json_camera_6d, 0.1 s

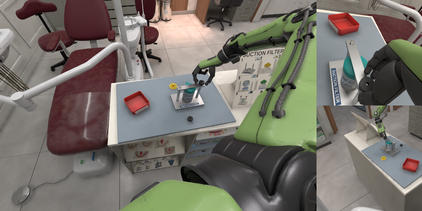R 221 -122 708, -6 76 64, -90 -31 29, 35, tips 15 22 124, 23 72 125, 6 71 125, -10 41 66. Base. Camera 653, 0 -59 -81
{"arm": {"position": [0.221, -0.122, 0.708], "rotation": [-0.421, 0.566, -0.709, -0.905, -0.314, 0.287], "gripper": 0.035, "thumb": [0.015, 0.022, 0.124], "index": [0.023, 0.072, 0.125], "middle": [0.006, 0.071, 0.125], "ring": [-0.010, 0.041, 0.066]}, "base": [0.000, 0.000, 0.000]}

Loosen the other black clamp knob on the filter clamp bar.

{"arm": {"position": [0.221, -0.122, 0.708], "rotation": [-0.432, 0.559, -0.708, -0.900, -0.324, 0.293], "gripper": 0.035, "thumb": [0.015, 0.022, 0.124], "index": [0.023, 0.072, 0.125], "middle": [0.006, 0.071, 0.125], "ring": [-0.010, 0.040, 0.065]}, "base": [0.000, 0.000, 0.000]}
